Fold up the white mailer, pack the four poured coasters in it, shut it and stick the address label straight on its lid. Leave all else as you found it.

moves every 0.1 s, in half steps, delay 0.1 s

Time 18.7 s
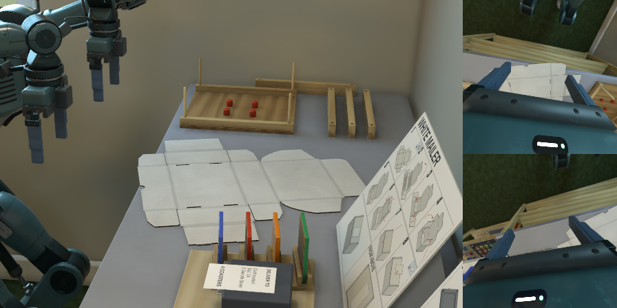C524 R411647579499600500515501599110e343597550 L426644658500600499515501599110e432602732

hold
B500497501
B499491503
B497483506
B496476508
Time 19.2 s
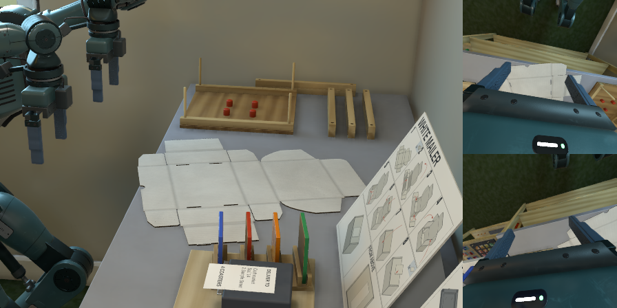C524 R411647578499600499515501599110e343597548 L426644656500600499514501599110e431602730

B496472510
B496471510
B496474509
B497481506
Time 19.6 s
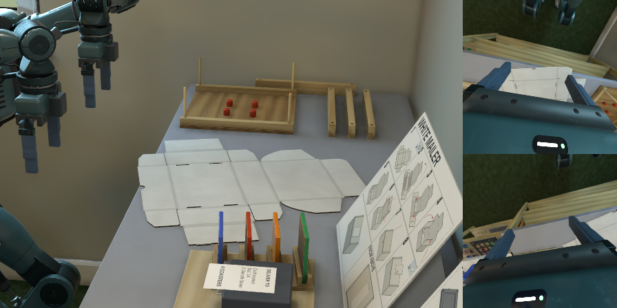C524 R411647567499600500511500599110e343597535 L422644645500600499511501599110e425602720

B499489504
hold
hold
hold
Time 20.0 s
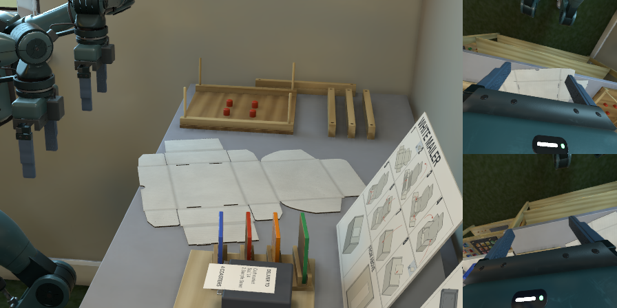C524 R411647565499600500511500599110e344597532 L422644643500600499510501599110e424602718

hold
hold
hold
R501500501501502499500
R503500503506506497500
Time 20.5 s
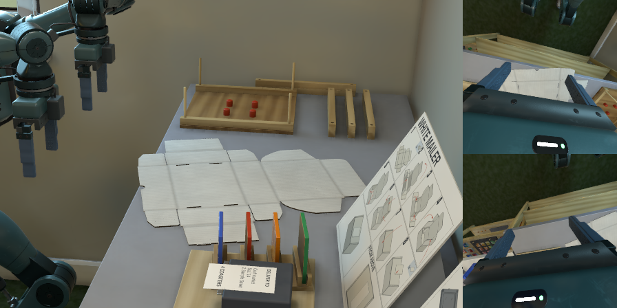C524 R411647565500600500511500599110e344597532 L422644644500600499510501599110e424602718

R504500507510512496500
R508500512517518495500e489512494
R512500516526526493500e483516491
R516496521533532492500e481524488
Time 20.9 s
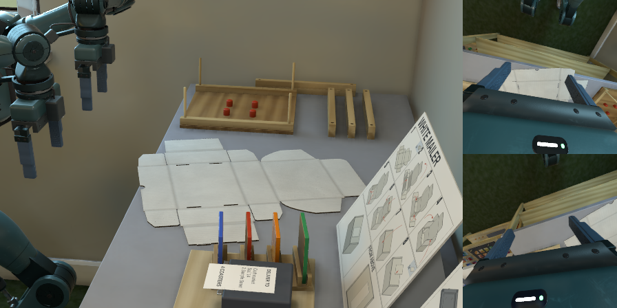C524 R412647567505599512524487596110e341600530 L422644644500600499510501599110e424602718

R520492525540538491500e479530486
R527486527546544491500e478538485
R533478530556550493500e480544483
R540470532564554496500e482548484
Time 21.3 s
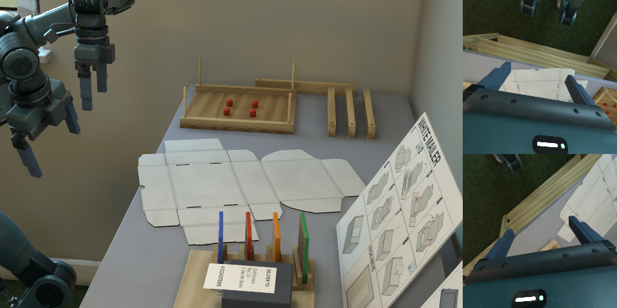C524 R417645572517591537547459578110e338605528 L422644643500600499510501599110e424602718

R545458529571556500500e487556482
R551448526579556507500e492564483
R556438520587556513500e498564486
R560426513597554520500e505568487
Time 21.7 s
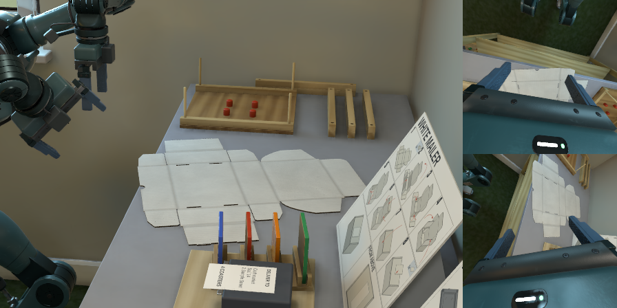C524 R429633579542556572573433510110e335620524 L422644643500600499510501599110e424602718

R564420504605548526500e513574488
R567420493610542532500
R572420484614532539500e536572497 Le500500500
R579426477621524547500e551576500
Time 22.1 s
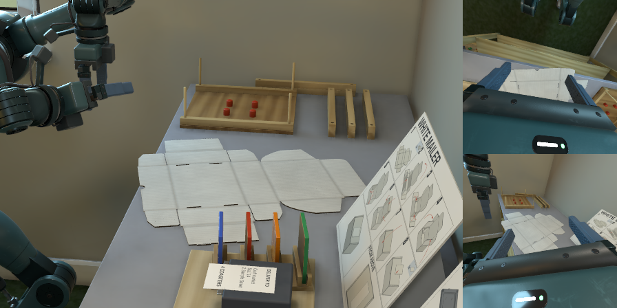C524 R442618579559510580578465448110e337631522 L422644643500600499510501599110e424602718

R583434478624512553500e558566504
R589450479625504560500e566554510
R594464487623496564500e573546515
R599482502620488567500e580532519
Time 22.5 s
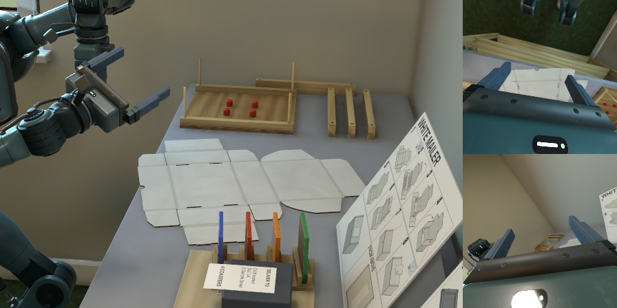C524 R463604575572466561566562457110e354648524 L422644643500600499510501599110e424602718

R601498522616482568500
R603512544610478573500
R594522568600476574500
R586532589593478575500
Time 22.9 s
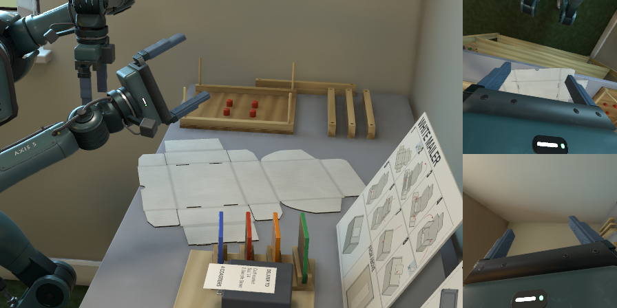C524 R482605582582464544528593523110e369650529 L422644643500600499510501599110e424602718

R576542607584480578500e586476544
R561552618574484579500e579458545
R544558611567492580500e571446546
R530570586558502582500e557444542
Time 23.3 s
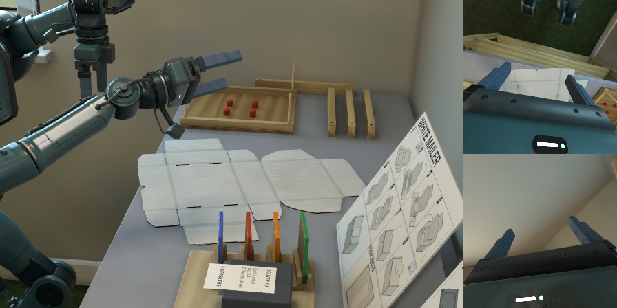C524 R497614605591490541473562573110e388645538 L422644643500600499510501599110e424602718

R519582553553514585500e541444533
R505586517546526583500e524446524 Le500496500
R491588490542534578500e515454516
R479582474535538571500e505458509
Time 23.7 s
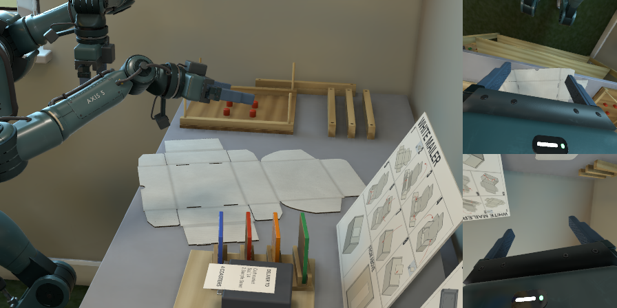C524 R499634613588538530467502594110e398631546 L422644643500600499510501599110e424602718

R468574467528538566500e500460506
R462562467524538559500e500466506
R457550471520536552500e498470504
R456542472516534547500e497472503
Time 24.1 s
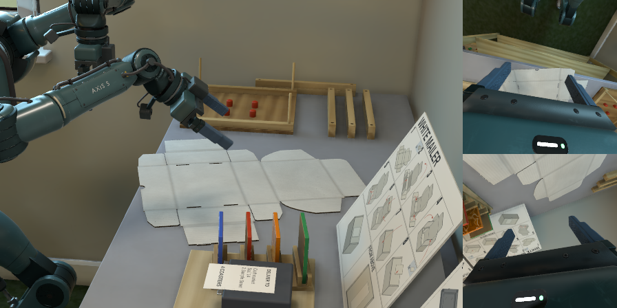C524 R491648606570569517500476597110e398623547 L422643643500600499510501599110e424602718

R457534477512530543500e498478504
R461524481510526534500e498480504
R465518486507522529500e497482503
R471512489505518523500
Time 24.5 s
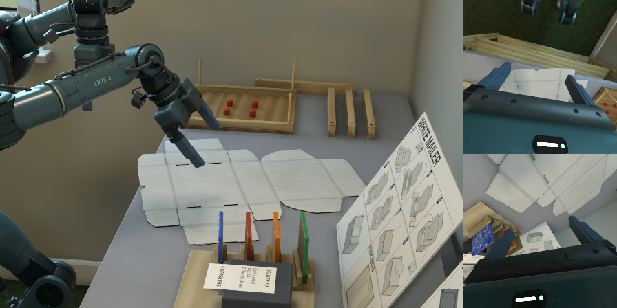C524 R483654602553584510525472593110e398620548 L422644643500600499510501599110e424602718

R479510492504512516500
R486506494501508510500
hold
hold
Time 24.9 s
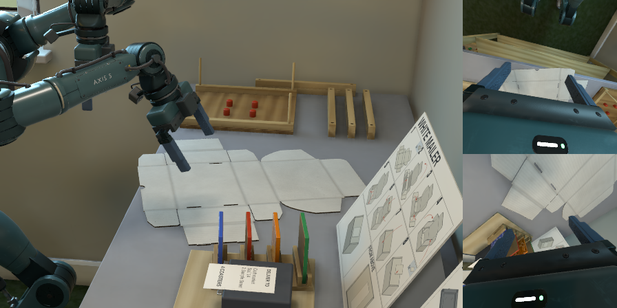C524 R479655600545589508536474589110e398618548 L422644643500600499510501599110e424602718

hold
R541522503500500500460 L511504509497486497460
R580544508501500501460 L523508519495474494460
R593558510501500501460e552526561 L533512527493466493460
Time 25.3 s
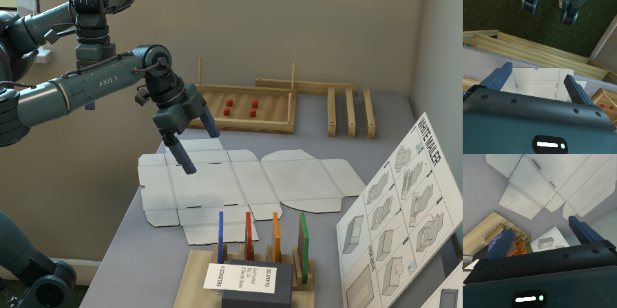C524 R488660601544589508537474589101e403621553 L424644645502600497501503600097e424602721

R583558508500500500460e543524559 L535512530495464491460
R569558505499500499460 L535514530495464491460
R558558504500500497460 L538516530495464491460
R549560504500500497460 L541520533492464491460
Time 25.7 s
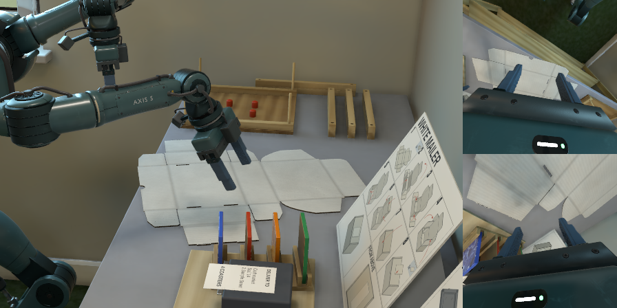C524 R502671602544590508537474589070e410625563 L431647651509599495477507597065e423603727

R541558503499500499460 L541520533492466491460
R530554503500500500460 L544522536495464491460
R518546502500500500460 L545524538495464491460
R508526500499500499462 L545524538495464491466
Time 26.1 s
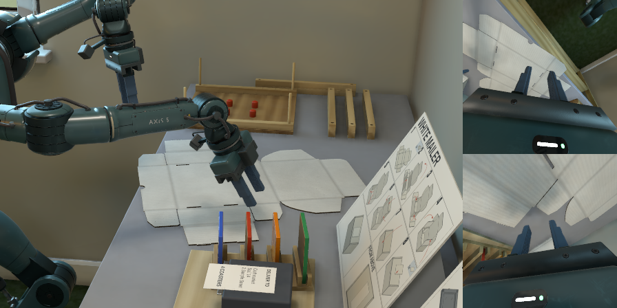C524 R510684603544589508536474589029e415634573 L442653660518598493450515585025e422606737

L546526539495464491500
L548528540493464490500
R500500497 L550528541493464490500
L552528542495464491500
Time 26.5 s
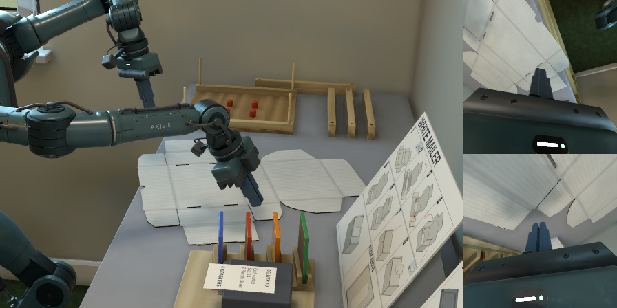C524 R510685603545589508536474590000e415634574 L452658668526596494430523568000e421609744

L553530544495464491500e493512525
L553532544493464490500e493512522
L552532545493466490500
L553532546493466493500
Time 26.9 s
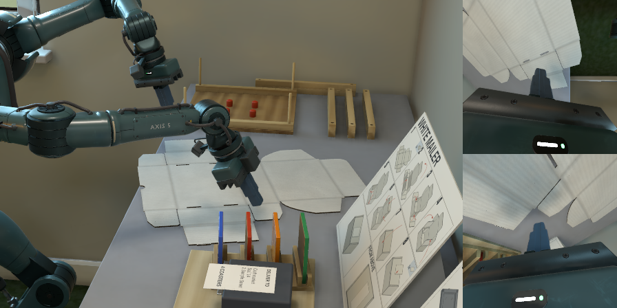C524 R510685603545589508536474590000e415634573 L464665678533594498416530546000e419613749

L556532547493466493500
L559536547496470493500
L561540550496472493500
L563544554496474493500
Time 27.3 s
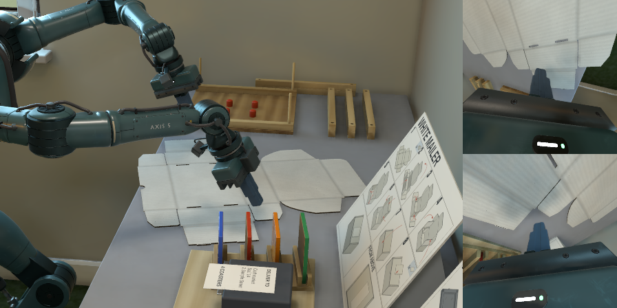C524 R510685603545589508536474590000e415634573 L477673688538593502410536523000e419618752

L567548556496474493500
L568548554496474493500
L565546554496476493500
L539528534496486496500
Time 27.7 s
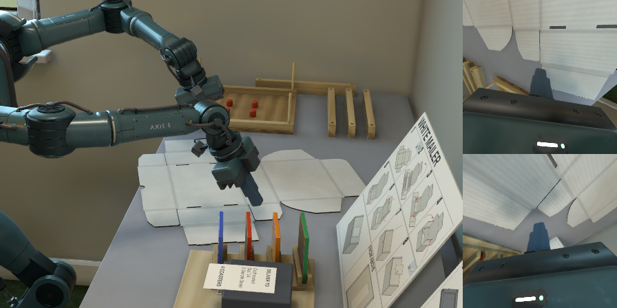C524 R510685603545589508536474590000e415634573 L491683700541591507409541504000e420624753

L514510512
hold
L500498497501500499500
hold
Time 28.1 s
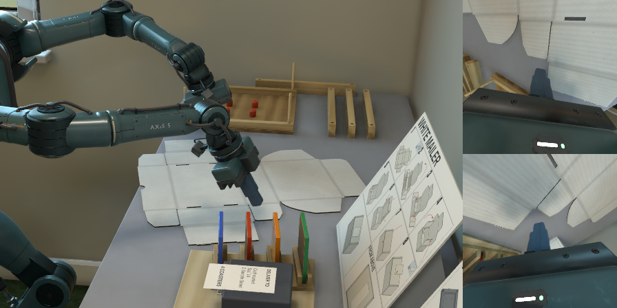C524 R510685603545589508536474590000e415634573 L493685702542591507409542502000e420625753

hold
R516532499 L517528504
R530562500 L531554507e514518479
R523566501 L524558505e511522485
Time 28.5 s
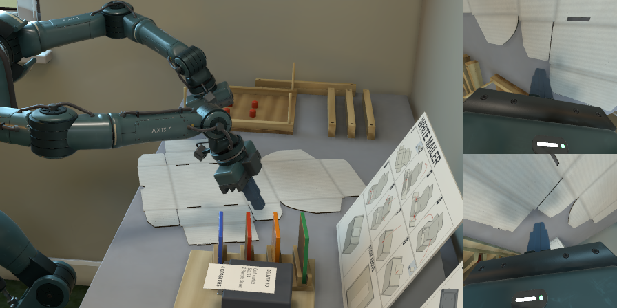C524 R513691603545589508536474590000e417638579 L497691702542591508409542502000e422627750

R504544502 L506536500e503518497
R491518502 L490518495e501504499
R480512505501502501500 L486506491e500498500
R469512501501506504500 L482508484500506503500
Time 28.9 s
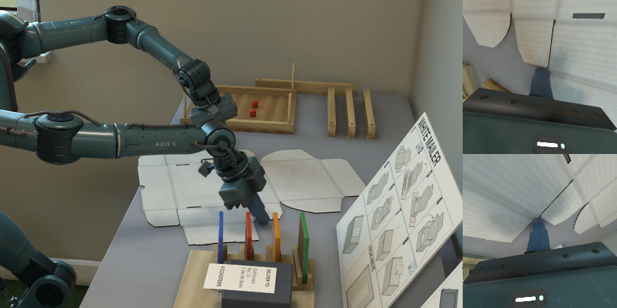C524 R514695603546588508536473589000e416640578 L497695702543590508410543502000e422629750

R456512497501510504500e487488450 L481508479500512503500
R447512489500512503500 L485508478500516503500
R440512484500514506500 L487508474498516504500
R437512481500516506500 L487508471497516503500
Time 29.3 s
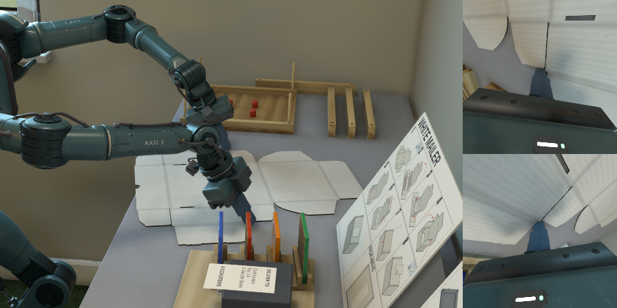C524 R504696602547588504544473586000e412637566 L495695700543590505410543510000e422629751

R433512480501516504500 L490508471497518503500
R432512478501516504500 L490508474498518504500
R434512479500516506500e471488453 L492508480500516503500
R441510480500516506500e472486463 L495508486499516501500
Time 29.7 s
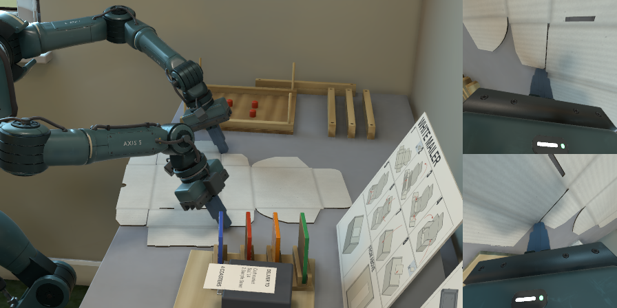C524 R491696597547588499553473580000e405635555 L493695695543590499412542520000e422629750

R446510482500514506500 L495508486499516501500
R455510484 L492508483500510503500
R465508486498504504500 L492504483
R482490489 L498488489
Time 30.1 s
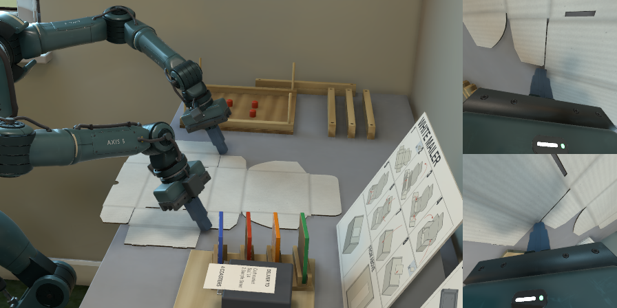C524 R483696595546589496558473577000e402633550 L493695693543590497413542526000e422629751

R497474494 L504472496
R504474499 L506472503
R501490501
hold
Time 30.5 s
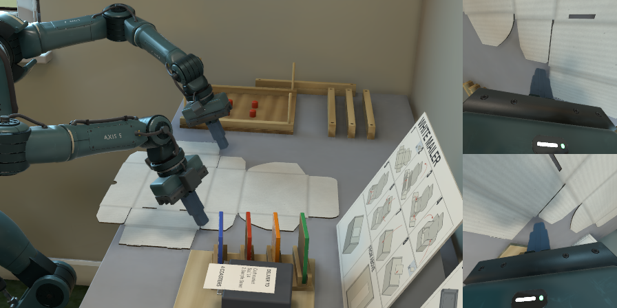C524 R482692594545589495559474576000e400632549 L493690693542591496413542526000e422628751

hold
R499498499 L500500500
R500492500e499488499 L500494500e500490500
R500480500e500476500 L500480500e500478500
R500466500e500464500 L500466500e500464500
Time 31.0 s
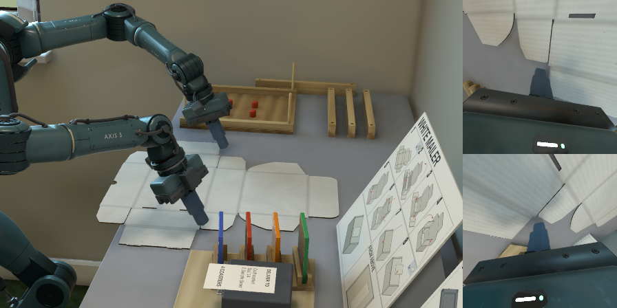C524 R482691594545589495559474576000e401629549 L493689693542591496413542526000e422625751

R500456500e499456499 L500454500e500456500
R500444500e499450499 L501444499e500450500
R500444500e499450499 L500444500e500450500
R500450500e499452499 L500450500e500452500
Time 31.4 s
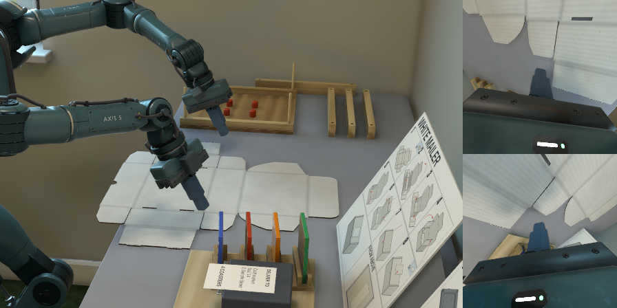C524 R482680594545589495559474576000e400619549 L493679693542591496413542526000e422615751

R500456500e499454499 L500454500e500454500
R500458500e499456499 L500458500e500456500
R500456500e499456499 L500456500e500456500
R500456500e499456499 L500458500e500456500
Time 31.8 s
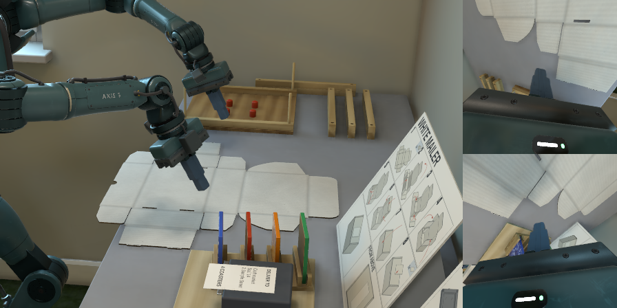C524 R482670594545589495559474576000e400609549 L493668693542591496413542526000e422605751

R500460500e500456500 L500460500e500456500
R500470500e500460500 L500470500e500460500
R500484500e500476500 L500484500e500476500
hold
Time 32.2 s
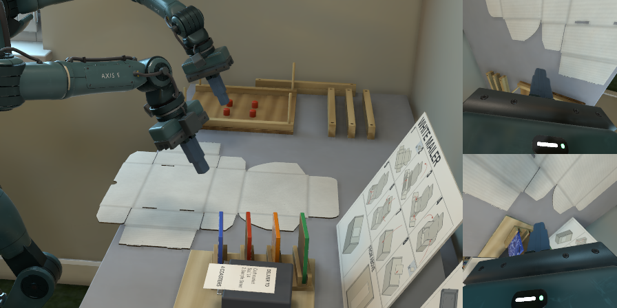C524 R482662594545589495559474576000e400601549 L493660693542591496413542526000e422597751

hold
hold
hold
hold
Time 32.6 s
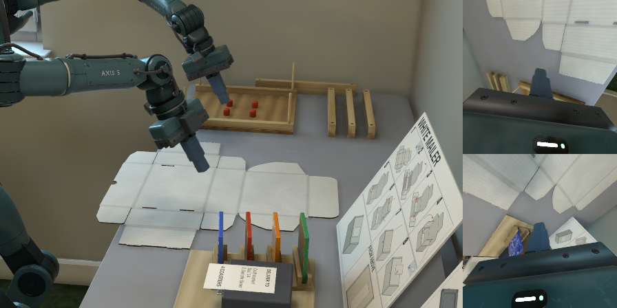C524 R482662594545589495559474576000e400601549 L493661693542591496413542526000e422597751

R461508519495494491540 L490512471494502508540
R422520539488488484540 L479526444486504518500
R407526547485486484540 L473532435485504522500
R409528548485486484540e489510488 L476532438485504522500
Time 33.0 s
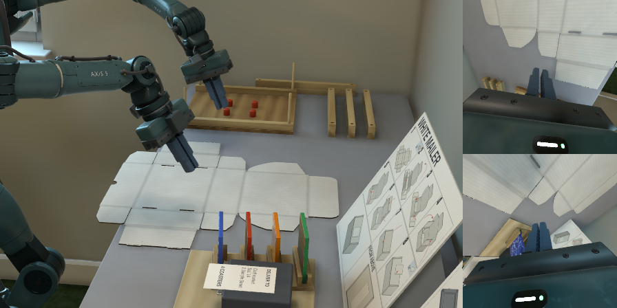C524 R471665599552585493553474581012e397602545 L490664685534593489410536526015e424600746

R413532550484484482540e500516497 L476536438486504523500
R416536550482484481540 L477536437483502523500
R413540553482484481540e522534524 L479538435482504525500
R420542551482484481536e531538537 L480540440482504525500
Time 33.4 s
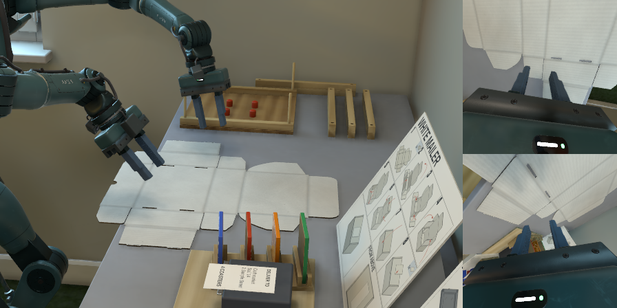C524 R452672610564576490539478589048e399608547 L485672671517596478406522524040e428607738

R422546554483482478500 L477544439483504526500
R427548556481480476500 L480544440482504527500
R431550555480480478500e536572578 L482546438482504525500
R437554555480482478500e533574586 L483548443485504522500
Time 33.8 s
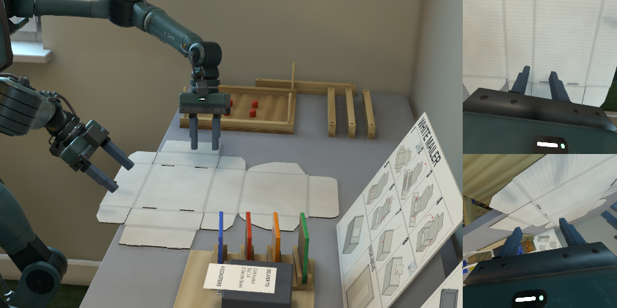C524 R435681621577563491523485596080e406621560 L481681658497593465404506526040e430617727

R441560557482486481500e523580593 L483552445491502514500
R449562557484490485500e502590585 L487550453496500504500
R465562554486492488500e480594564 L493544471
R479560551488494490500e467588547 L498538491
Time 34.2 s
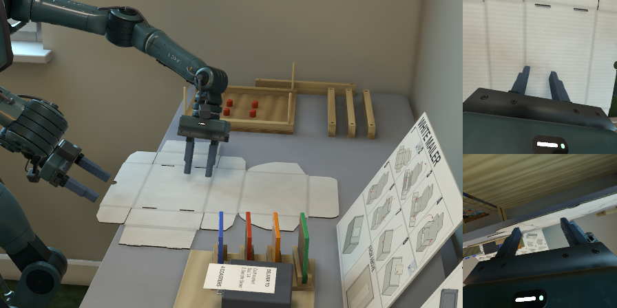C524 R423694634586551492512495599080e407641578 L478692647488590459404500527040e429624716

R507552553492496494500e466570534 L501530501
R531544555e477546531 L501534501
R551520551e499516531 L501536501
R556494547501500504500e514492530
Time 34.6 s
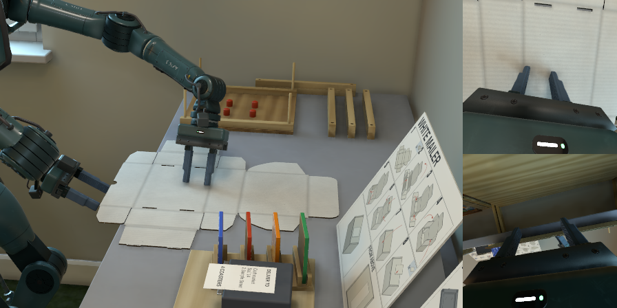C524 R426704645588546492510500600080e402651586 L478694646489590458404501527040e429625715

R540472532501500507500
R523458517501498510500
R513446505502498514500
R515438502503500519500e521462481
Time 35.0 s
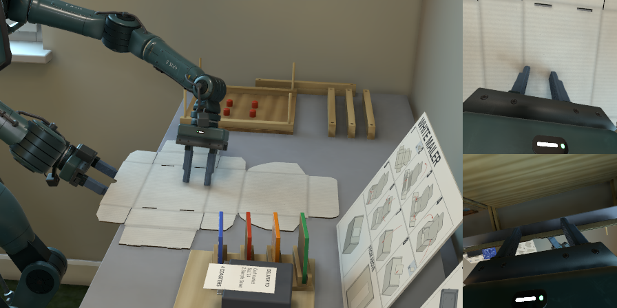C524 R432698651586551492509500600080e406647586 L478694646489590458404500527040e429625715

R526438498503500519500e521456478
R538444498503500519500e519456477
R550458495503500519500
R563474492503500519500
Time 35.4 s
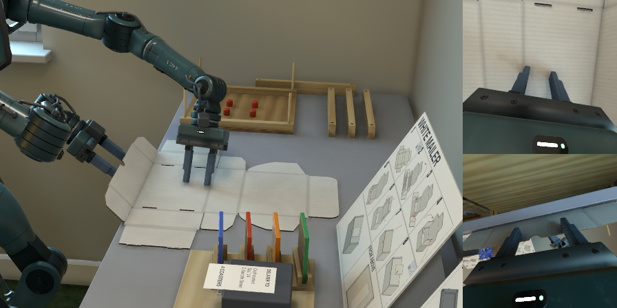C524 R437686651577563493509500600080e410638582 L478694646489590458404500527040e429625715

R570490491503500519500
R574502489503500519500e506474486
R567524490502500520500e505484493
R561538490502500520500e501496499
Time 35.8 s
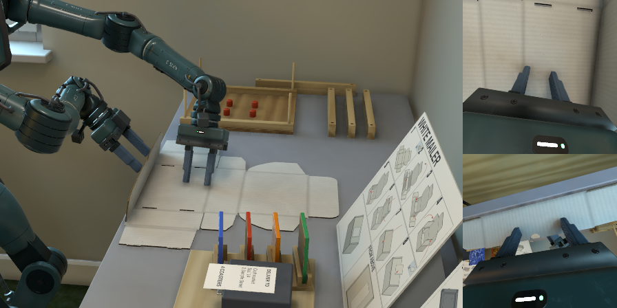C524 R450684650568573494509499600080e411633579 L478694646489590458404500527040e429625715

R547550492502500520500e499506501
R534552493502500517500e498508504
R524544494502500511500
R520540495501498507500
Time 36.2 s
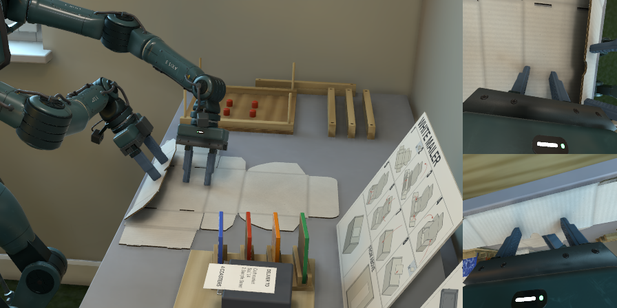C524 R457688649559580494510500600080e411633580 L478694646489590458404501527040e429626715

R509524495498494510500
R492508497494486514500
R465492497491478517500
R436480498491474519500
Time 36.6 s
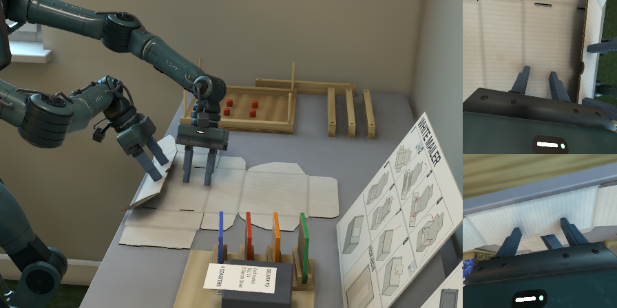C524 R456688649555583494506503600080e412632580 L478694646489590458404500527040e429625715

R421486493489474521500e501478480
R420500486489474521500
R437512463488472516500
R453518440488470516500
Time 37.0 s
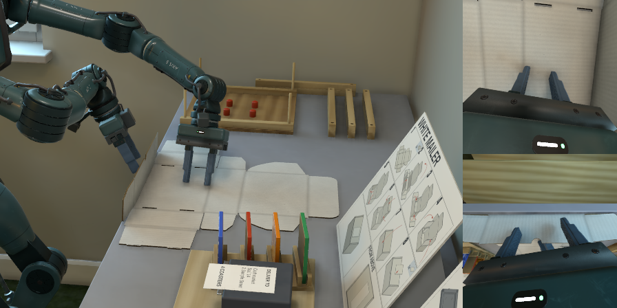C524 R438685647543590497483511598080e411628573 L478694646489590458404500527040e429625715

R467518419489468515500
R474518412491468514500e461474416
R483512416498470513500
R488504424506470516500
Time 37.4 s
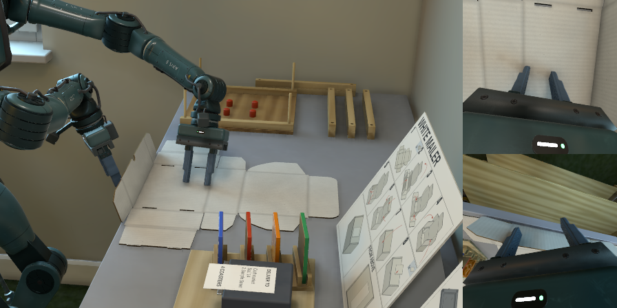C524 R431688632535594499462516591080e405624559 L478694646489590458404500527040e429625715

R491498427511470515500
R495498435511472515500
R499500460507482510500
hold
